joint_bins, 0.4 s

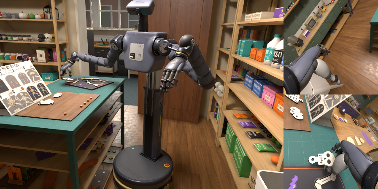R joints -31 44 64 86 69 -73 -34, 266 -702 938, 0 0 -100, 98 -21 0, 35, tips 15 13 124, 15 80 125, 6 45 63, -11 43 56, -22 42 51. L joints 1 57 37 122 66 -100 10, 409 460 1126, 0 0 -100, -100 0 0, 96, tips 15 12 123, 21 -106 124, 4 -106 125, -13 -107 122, -28 -104 102. Torso joints 766. Base. Camera 1185 927 1382, -74 -60 -32, -64 77 3

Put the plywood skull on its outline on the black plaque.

113 135 171 70 141 120 79 52 129 128 128 128 128 128 128 128 128 128 128 128 128 128 128 128 128 128 128 128 128 128 255 128 128 128 128 128 128 128 128 128 128 128 128 128 128 128 128 128 128 128
